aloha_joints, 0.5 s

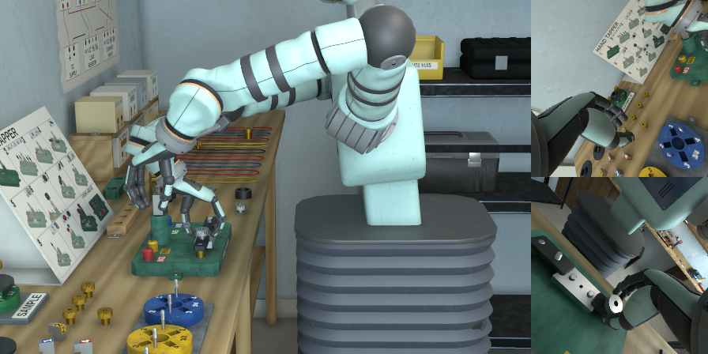R joints 94 -3 -76 49 159 -118 -70, 361 149 70, -1 1 -100, -100 1 1, 33, tips 13 16 105, 20 62 105, 5 62 106. L joints 38 129 -46 114 148 -39 -17, 397 453 216, 0 0 -100, -94 34 0, 19, tips 13 -23 105, 20 -55 105, 5 -55 105. Torso joints 254. Base. Camera 133 1800 617, 6 -96 -26, -100 -6 -1
[0.661, 2.259, -0.810, 1.998, 2.578, -0.688, -0.295, 0.24, 0.013, -0.023, 0.105, 0.020, -0.055, 0.105, 0.005, -0.055, 0.105, 1.633, -0.055, -1.321, 0.859, 2.774, -2.058, -1.213, 0.42, 0.013, 0.016, 0.105, 0.020, 0.062, 0.105, 0.005, 0.062, 0.106, 0.254, 0.000, 0.000, 0.000]

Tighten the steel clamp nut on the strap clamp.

[0.662, 2.258, -0.812, 1.998, 2.579, -0.688, -0.297, 0.24, 0.013, -0.023, 0.105, 0.020, -0.055, 0.105, 0.005, -0.056, 0.105, 1.639, -0.061, -1.326, 0.850, 2.775, -2.065, -1.209, 0.33, 0.013, 0.023, 0.105, 0.020, 0.057, 0.105, 0.005, 0.057, 0.106, 0.254, 0.000, 0.000, 0.000]
